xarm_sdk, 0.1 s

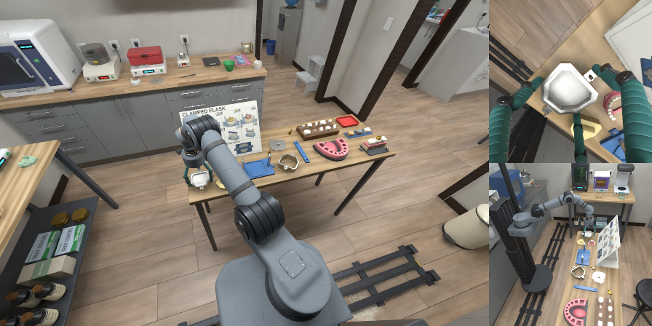R 647 205 23, -1 0 -100, 100 -1 -1, 113. Base. Camera 17 147 819, 63 -19 -75, -28 -96 0
arm.set_servo_cartesian([646.9, 205.2, 22.7, -179.7, 0.1, 89.3])
arm.set_gripper_position(749)
base.move(0.0, 0.0, 0.0)

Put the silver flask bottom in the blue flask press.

arm.set_servo_cartesian([646.3, 204.2, 69.1, -179.6, 0.1, 89.3])
arm.set_gripper_position(688)
base.move(0.0, -0.1, 0.0)
